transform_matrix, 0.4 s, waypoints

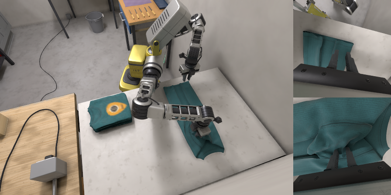R 347 -449 19, 0 0 -100, 49 -87 0, 22. L 272 -117 77, 0 -1 -100, 88 47 -1, 22. Base. Camera 165 -817 856, -13 55 -83, 98 18 -3
right matrix: 0.870 0.494 0.000 0.347 0.494 -0.870 -0.004 -0.449 -0.002 0.004 -1.000 0.019; gripper: 0.022
left matrix: -0.470 0.882 -0.004 0.272 0.882 0.470 -0.005 -0.117 -0.003 -0.006 -1.000 0.077; gripper: 0.022
base: 0.000 0.000 0.000

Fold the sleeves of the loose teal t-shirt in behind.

right matrix: 0.870 0.493 -0.001 0.345 0.493 -0.870 -0.004 -0.447 -0.003 0.003 -1.000 0.018; gripper: 0.015
left matrix: -0.471 0.882 -0.005 0.272 0.882 0.471 -0.005 -0.117 -0.002 -0.007 -1.000 0.077
